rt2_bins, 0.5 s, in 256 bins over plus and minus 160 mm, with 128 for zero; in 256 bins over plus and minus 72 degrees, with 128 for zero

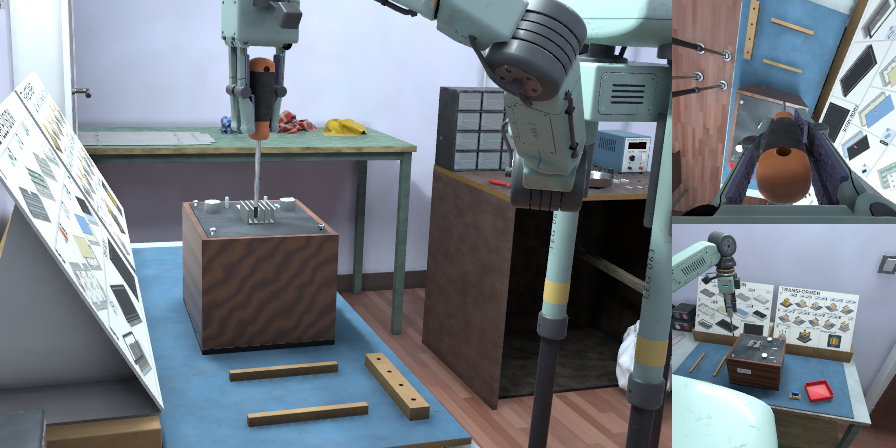R 702 106 327, 1 0 -100, 96 29 1, 28. Base. Camera 869 1120 441, -25 -94 -24, -97 25 4

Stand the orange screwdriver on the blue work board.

0 53 171 100 128 128 43 254 128 128 128
